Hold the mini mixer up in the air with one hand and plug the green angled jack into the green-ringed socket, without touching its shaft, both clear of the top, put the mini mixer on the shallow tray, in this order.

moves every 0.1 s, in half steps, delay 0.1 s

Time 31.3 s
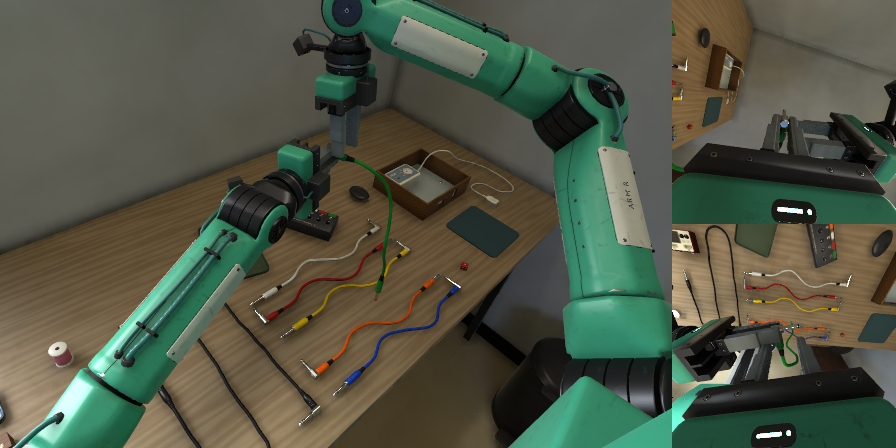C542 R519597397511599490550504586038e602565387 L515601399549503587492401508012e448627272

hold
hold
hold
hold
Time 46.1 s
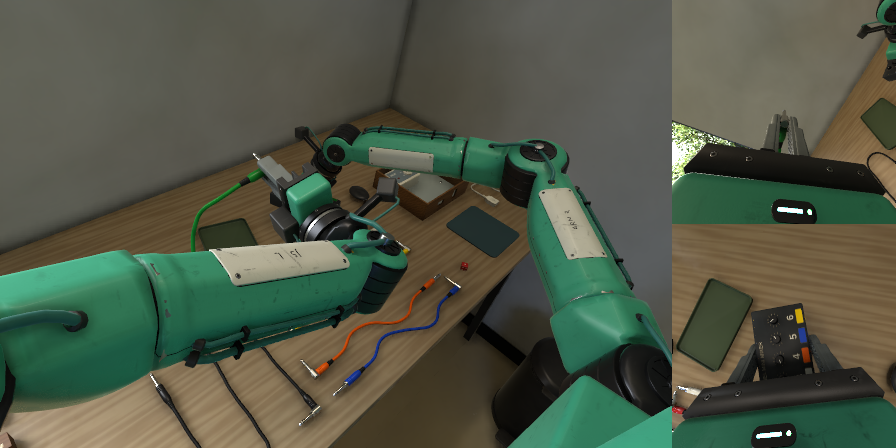C542 R497665445458589518548505588072e603599396 L489589366439499580520597516012e459553263

R491416455483558489500
R490416452483560489500
R490416452485562489500
R490416450489562491500e454444485
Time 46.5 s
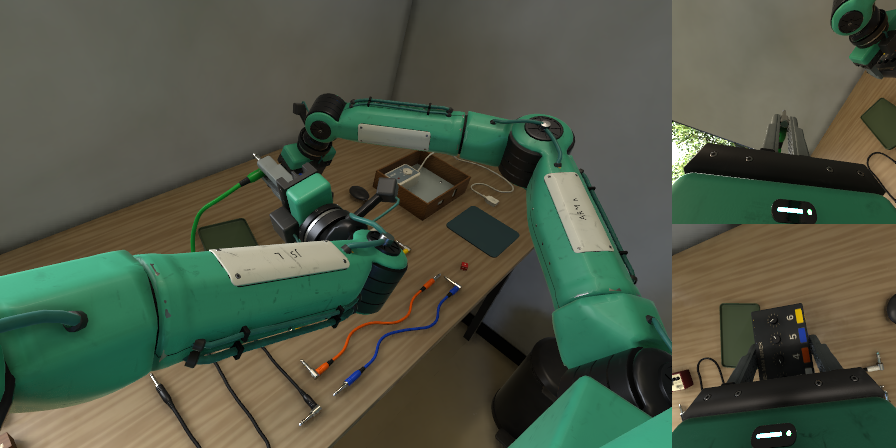C542 R495648436474594521581509558072e598587395 L489589366439499580520597516012e460553263

R490414450491562490500e449440481
R491414453494564489500e446446479
R490416452498564490500e445448477
R490416450499562491500e446450473
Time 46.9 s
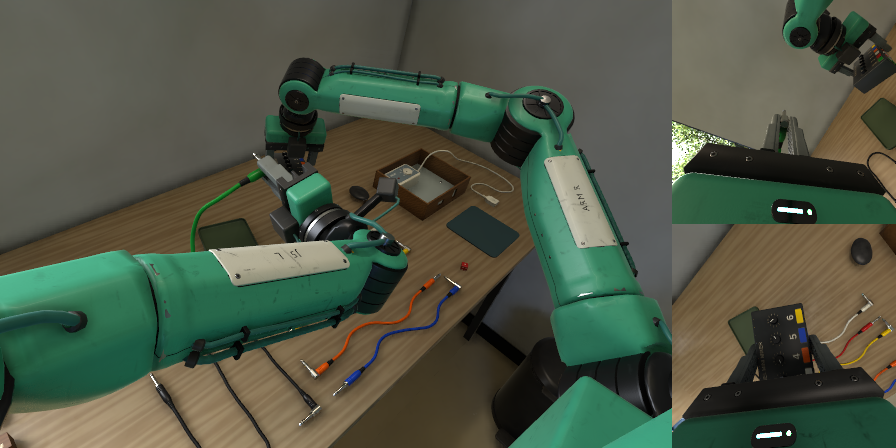C542 R493630426493597524599504513072e589574391 L489589366439499580520597516012e460553263

R490416450501562492500e443450470
R490414452505562493500e443452465
R490414450508562492500e440452462
R490414450510562491500e439456459 L498498499
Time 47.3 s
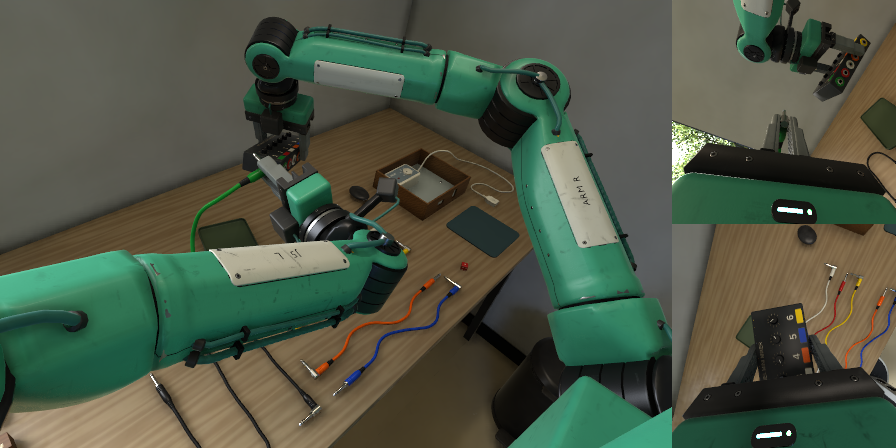C542 R492613417510596526594499467072e578563384 L489589366439500580520597516012e460553263

R490416452514560493500e441458456 L496496505499500502500
R491422455514556493500e445466455 L490498513
R495432461513548495500e449472461 L485496520
R495448472510534496500e461482469 L481496525
